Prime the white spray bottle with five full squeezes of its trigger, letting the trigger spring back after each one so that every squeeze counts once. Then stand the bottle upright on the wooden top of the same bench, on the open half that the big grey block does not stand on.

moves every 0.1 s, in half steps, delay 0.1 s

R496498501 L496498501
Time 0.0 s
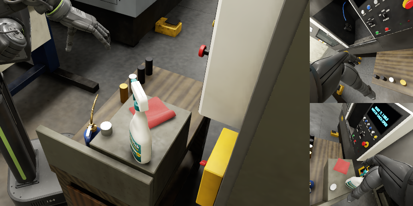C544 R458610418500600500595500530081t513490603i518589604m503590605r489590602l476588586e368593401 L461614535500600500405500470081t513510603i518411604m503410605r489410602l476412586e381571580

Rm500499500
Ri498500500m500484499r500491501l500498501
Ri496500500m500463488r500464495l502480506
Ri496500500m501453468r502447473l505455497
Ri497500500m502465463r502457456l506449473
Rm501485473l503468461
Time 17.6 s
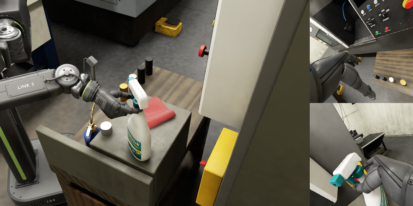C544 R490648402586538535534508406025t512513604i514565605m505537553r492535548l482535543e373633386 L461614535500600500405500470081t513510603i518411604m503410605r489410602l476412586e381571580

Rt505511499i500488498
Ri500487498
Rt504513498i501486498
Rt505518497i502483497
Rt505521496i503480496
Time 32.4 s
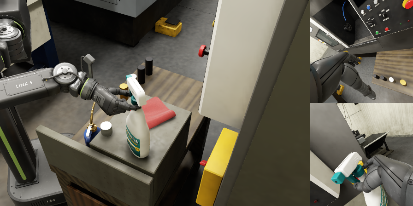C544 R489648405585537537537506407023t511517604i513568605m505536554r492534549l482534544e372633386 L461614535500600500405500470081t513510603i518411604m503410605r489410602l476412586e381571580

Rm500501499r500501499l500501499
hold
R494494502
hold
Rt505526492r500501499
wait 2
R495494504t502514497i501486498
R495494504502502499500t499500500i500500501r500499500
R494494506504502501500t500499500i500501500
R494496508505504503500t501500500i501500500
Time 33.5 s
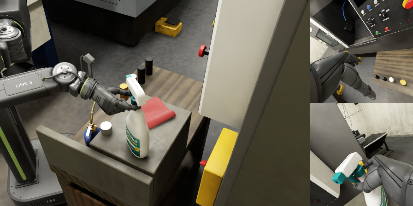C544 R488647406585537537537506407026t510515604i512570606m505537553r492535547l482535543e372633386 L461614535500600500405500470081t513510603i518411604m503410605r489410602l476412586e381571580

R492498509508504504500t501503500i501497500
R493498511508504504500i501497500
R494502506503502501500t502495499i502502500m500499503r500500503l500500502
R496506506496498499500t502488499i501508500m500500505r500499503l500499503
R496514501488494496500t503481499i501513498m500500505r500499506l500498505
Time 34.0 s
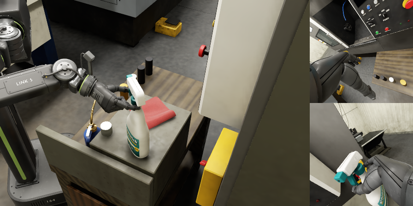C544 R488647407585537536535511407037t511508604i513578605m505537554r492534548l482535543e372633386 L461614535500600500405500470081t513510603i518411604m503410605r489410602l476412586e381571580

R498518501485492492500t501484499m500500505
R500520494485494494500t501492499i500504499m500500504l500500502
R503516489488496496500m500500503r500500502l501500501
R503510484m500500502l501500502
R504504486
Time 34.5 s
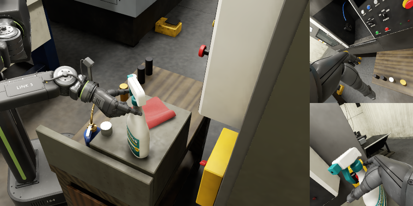C544 R488651406585537536539500408062t513489603i513590604m505537561r492533554l482533548e371634386 L461614535500600500405500470081t513510603i518411604m503410605r489410602l476412586e381571580

R501500491
hold
hold
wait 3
R498500501
hold
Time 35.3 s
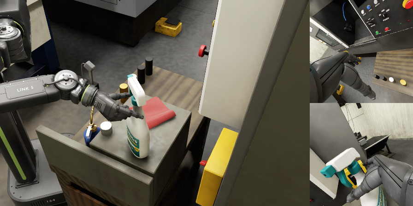C544 R489652404585537536539500408061t513489603i513589604m505537562r492533555l482533550e371634386 L461614535500600500405500470081t513510603i518411604m503410605r489410602l476412586e381571580

hold
hold
R498498501t499503501i499497501
R499498498t499508501i499492501
R501498496t500511501i500489501
R501498496t500512500i500489500
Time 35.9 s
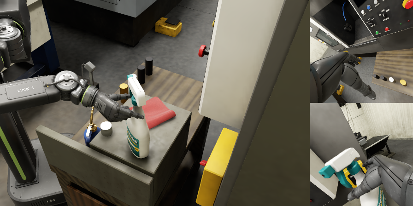C544 R489652404585537536539500408053t513495604i512583605m505537562r492533555l482533550e372634386 L461614535500600500405500470081t513510603i518411604m503410605r489410602l476412586e381571580

R501498496t500512500i500488500
R501498497t500512500i500487500
Rt500514500i500487500
Rt500512500i500488500
R498498501t500509500i500488500
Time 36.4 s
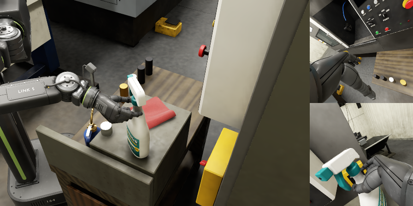C544 R490652403585537536539500408021t513516605i513562605m505537562r492533555l482533550e372634386 L461614535500600500405500470081t513510603i518411604m503410605r489410602l476412586e381571580

Rt500508500i501489500
R498498501500498500500t500504500i500499500
Rt501512497i502487496m500500499l500500499
Rt502526491i504474489m500500497r500500498l500500498
Rt504535484i506465482
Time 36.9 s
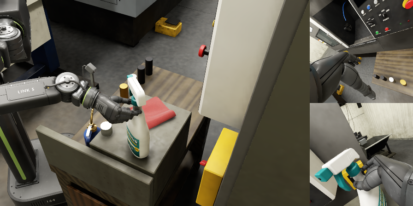C544 R490652402585537537540500408014t513520605i514557605m505537561r492533554l482533549e372634386 L461614535500600500405500470081t513510603i518411604m503410605r489410602l476412586e381571580

R496496501m500500497r500500497l501500498
Rt503535484i504464481m500500497l501500498
Rt504532486i505467483r500500498
Rt503524491i504474489m500500497r500500498l500500498
Rt502516495i502482494r500500498l500500498
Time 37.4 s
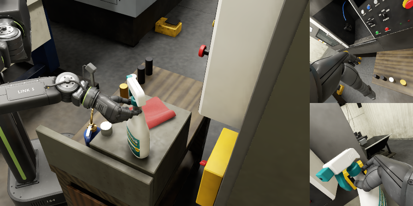C544 R490652402585537537540500408013t512521604i513557605m505537557r492533551l483533546e372634386 L461614535500600500405500470081t513510603i518411604m503410605r489410602l476412586e381571580

Rt503518495i504480494m500500498r500500498
Rt503523493i504477492m500500498r499501498l500500498
R497498503t503521493i503478492m500500498
Rt502517495i502482494m500501498l500501499
Rt502519495i503480494r500501499
Rt503523493i504477492
Rt504528490i505472488r500501499l500501499
Rt504532487i506469485r500501499
Rt505535485i507466483
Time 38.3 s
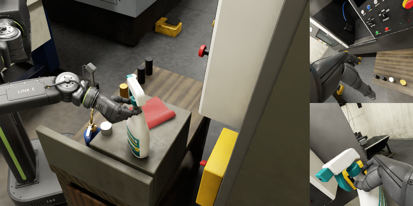C544 R490652402585537537540500408014t513520604i513556605m505538553r492535548l482534543e372634386 L461614535500600500405500470081t513510603i518411604m503410605r489410602l476412586e381571580

Rt504528490i505473488r500501499
Rt503519494i503481493m500500499l500501499
Rt503521494i504479493
Rt503525491i504476490
Rt502524492i503477491
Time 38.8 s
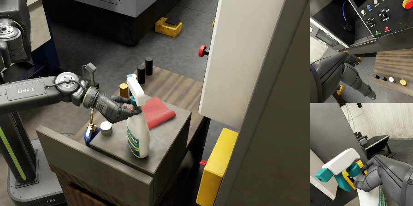C544 R490652403585537537540500408015t513520604i513556605m505538552r492536547l482536542e372634386 L461614535500600500405500470081t513510603i518411604m503410605r489410602l476412586e381571580

Rt501520494i498481493l500500501
Rt502523493i497477491m500500501
R496498501t505521494i503479492
R496490501t506524492i503475490
R497476505t504521494i499478492
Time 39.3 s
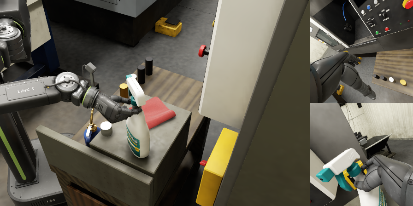C544 R490652403585537537540500408014t512520604i516556606m505538552r492536547l481536543e372634386 L461614535500600500405500470081t513510603i518411604m503410605r489410602l476412586e381571580

R499468515t505519494i501481493
R501462527499498498500t508523493i504478492
R504460545499496498500t509527490i505474489
R507458559499496498500t509530488i506471487
R511460577500494500500t509533486i506468484
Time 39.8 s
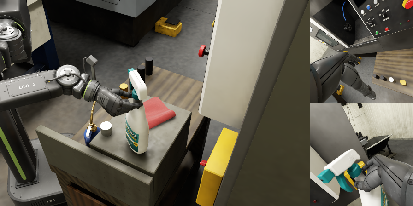C544 R491646407585537538541500409014t510520604i512556605m505538553r492536547l481536543e375633386 L461614535500600500405500470081t513510603i518411604m503410605r489410602l476412586e381571580

R515464590500492500500t509536484i507465482
R519474608500490500500
R521484621502490499500
R522492630502490499500t509536483
R522494630501490497500
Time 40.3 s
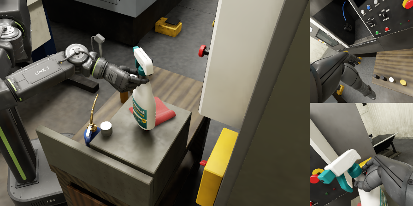C544 R496641427582538542546500411014t510521604i513556605m505538553r492536547l481536543e388634386 L461614535500600500405500470081t513510603i518411604m503410605r489410602l476412586e381571580

R522494630499488498500
R524494629499488498500
R524494629500488500500
R522494630500490500500e617516560
R522494630500490500500e611508568
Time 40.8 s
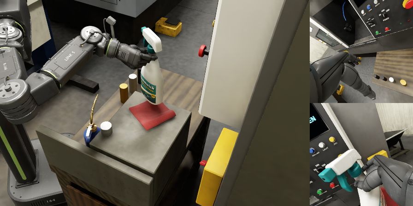C544 R502641456579538549553500415013t511521604i513556605m505538553r492536547l481536543e414638394 L461614535500600500405500470081t513510603i518411604m503410605r489410602l476412586e381571580

R522496630499490498500e601486574 Le503500497
R520506624499488498500e583466572
R520516616499488498500e573462573
R518532604500488500500t510535483e561480570
R515546596500490500500e556504568 Le504502499
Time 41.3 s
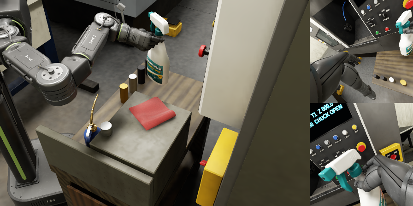C544 R508643484575537555560499420013t511521604i513556605m505538553r492536547l481536543e436635410 L461614535500600500405500470081t513510603i518411604m503410605r489410602l476412586e381570579

R514562588500490500500e549518564
R512576580502488499500
R511594570503488501500
R511604564501490502500
R509610560500490500500e518584549
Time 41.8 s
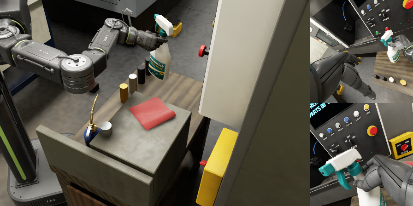C544 R512658504570537561566499425013t514521604i513556605m505538553r492536547l481536543e446639424 L461614535500600500405500470081t513510603i518411604m503410605r489410602l476412586e381571579

R509614558500490500500e509602547
R508616556500492500500e499614549
R508614556500492500500e490616554
R507604552e484608554
R506594544502496499500e479596551
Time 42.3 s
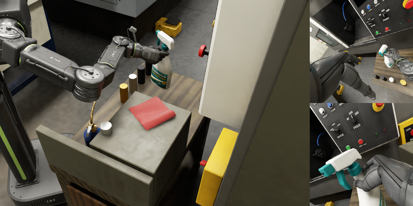C544 R515684518565538566571499430013t514521604i513556605m505538553r492536547l481536543e448660436 L461614535500600500405500470081t513510603i518411604m503410605r489410602l476412586e381570579

R504578537e477580546
R503564528500498500500t506535484e477566539
R501548523e482550534
R501534515e485536524
R498518507e491520516
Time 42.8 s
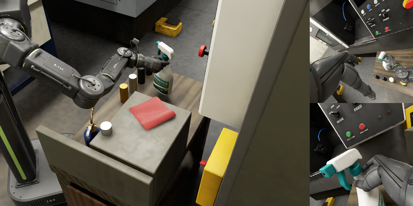C544 R517701527564537567573499432013t513521604i513556605m505538553r492536547l481536543e444677446 L461614535500600500405500470081t513510603i518411604m503410605r489410602l476412586e381570579

Re496508508
hold
hold
hold
hold
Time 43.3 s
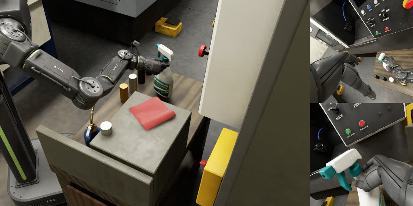C544 R517704528564537567573499432013t512521604i513556605m505538553r492536547l481536543e443680447 L461614535500600500405500470081t513510603i518411604m503410605r489410602l476412586e381570579

R497494497
hold
hold
hold
hold
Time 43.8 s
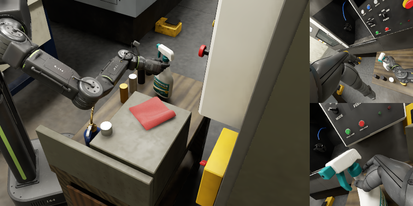C544 R517704528564537567573499432013t512521604i513556605m505538553r492536547l481536543e443680447 L461614535500600500405500470081t513510603i518411604m503410605r489410602l476412586e381570579

R496500499499500498500
R496504499497500497500e494512506
R496508501496500495500e491518509
R496508501496500495500e489520510
R496508501e488518508
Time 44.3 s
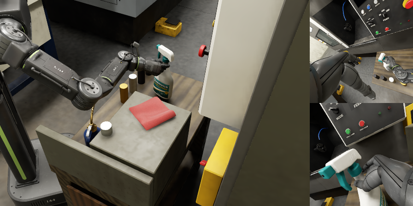C544 R518705528564537567573497432013t512521604i513556605m505538553r492536547l481536543e442681448 L461614535500600500405500470081t513510603i518411604m503410605r489410602l476412586e381570579

R496506499e488518508
R496504499499500498500e490516508
R496504499e490516508
R496504499e490516508
R496504499e490516508
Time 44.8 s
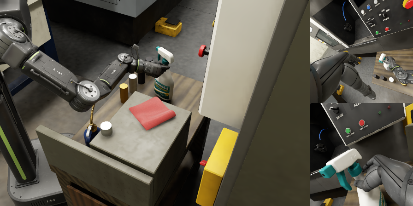C544 R518708528565537566573495432013t513521604i513556605m505538553r492536547l481536543e439685449 L461614535500600500405500470081t513510603i518411604m503410605r489410602l476412586e381570579

R496504499e490516508
R496504501e490514508
R496506499e491514509
R497496499e501500504
hold
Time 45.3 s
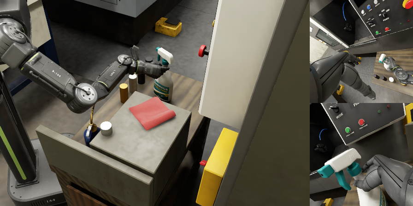C544 R517709528565537567573495432013t514521604i513556605m505538553r492536547l481536543e436689450 L461614535500600500405500470081t513510603i518411604m503410605r489410602l476412586e381570579

R500494500
hold
hold
hold
R496496499t505532487i506468484
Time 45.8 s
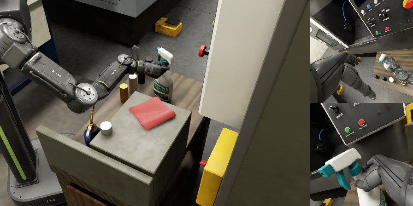C544 R517709528565537566573495432013t514521604i513556605m505538553r492536547l481536543e437688450 L461614535500600500405500470081t513510603i518411604m503410605r489410602l476412586e381570579

R495498497t502515496i502484495e494508502
R492496496t501500500i500501500e490512501
R492496494t500499500e487514500
R489494491t501500500i501502500e488512496
R485492488t501500499i501502500e484514491
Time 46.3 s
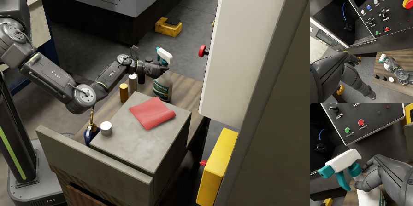C544 R517709528565537566573495432017t513518605i512557605m505538553r492536547l481536543e435690449 L461614535500600500405500470081t513510603i518411604m503410605r489410602l476412586e381570579

R479486480t501498499i500504500e479516482
R469480470t500493499i500509500m500499504r500499503l500499501
R459470459t499488500i500513500m500500505l501497503
R453460453t499488500i500513500m500500505r500498506l501498505
R450448451t499493501m500500505r500499503l500499503
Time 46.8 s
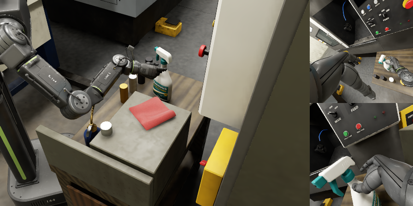C544 R511705522565537566573495432029t514511604i513566606m505537556r492535549l481534544e431692443 L461614535500600500405500470081t513510603i518411604m503410605r489410602l476412586e381570579

R451438453m500500504l500500502e476496447
R455438460m500499504r500500502l500500501e479498456
R464444468r500499502l500500501e479502469
R473456475r500500502l500500501e483504480
R482466483r500500502l500500501e486506490
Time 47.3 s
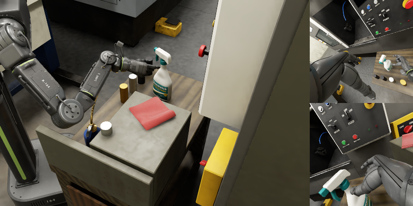C544 R502693512565537567573495432040t513503605i513575605m505536562r492534553l482533548e426691432 L461614535500600500405500470081t513510603i518411604m503410605r489410602l476412586e381571579

R489482491l501500502
hold
hold
R496498501
hold
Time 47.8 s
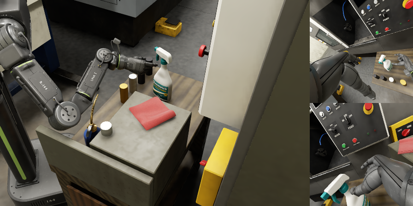C544 R500689510565537567573495432039t513503605i513575605m505536562r492534555l482533550e424692430 L461614535500600500405500470081t513510603i518411604m503410605r489410602l476412586e381571579

hold
hold
hold
hold
hold
